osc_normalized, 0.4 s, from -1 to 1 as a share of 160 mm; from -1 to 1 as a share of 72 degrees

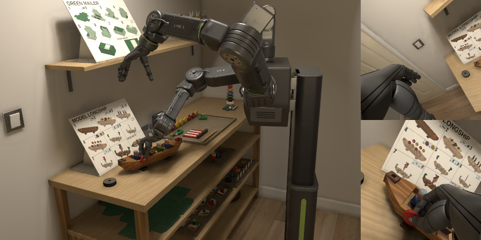R 595 -11 919, 13 11 -99, 87 -49 6, 2, tips 13 32 103, 20 46 105, 5 45 105, -9 36 47, -18 35 42. L 474 315 1354, 0 0 -100, -100 0 0, 81, tips 13 10 103, 18 -89 104, 3 -90 105, -11 -90 102, -24 -88 86. Base. Camera 46 1420 1574, 24 -92 -30, -97 -24 -4

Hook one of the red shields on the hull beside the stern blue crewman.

[0.012, 0.020, -0.015, -0.092, 0.060, 0.000, 1.00, -0.006, -0.001, -0.001, 0.000, 0.000, 0.000, 0.000, 0.000, 0.000, 0.000, 0.000, 0.000, 0.000, 0.000, 0.000, 0.000, 0.002, -0.001, 0.000, 0.000, 0.000, -1.00, 0.000, 0.000, 0.000, 0.000, 0.000, 0.000, 0.000, 0.000, 0.000, 0.000, 0.000, 0.000, 0.000, 0.000, 0.000, 0.000, 0.000, 0.000]
